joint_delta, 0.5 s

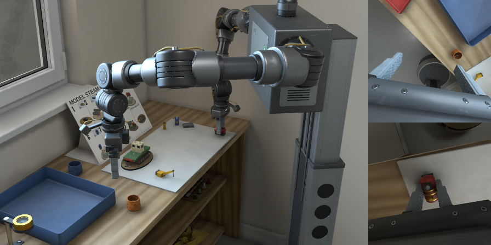R joints 44 80 -118 114 -19 -30 -45, 164 -494 33, 0 0 -100, 52 86 0, 27. L joints 97 20 -114 74 -71 12 145, 611 215 276, 0 0 -100, 0 -100 0, 110. Torso joints 835. Base. Camera 529 1555 1034, -9 -90 -42, -100 9 0

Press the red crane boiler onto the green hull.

R664445537572250484885474 L501500500501499500501500 B500500500
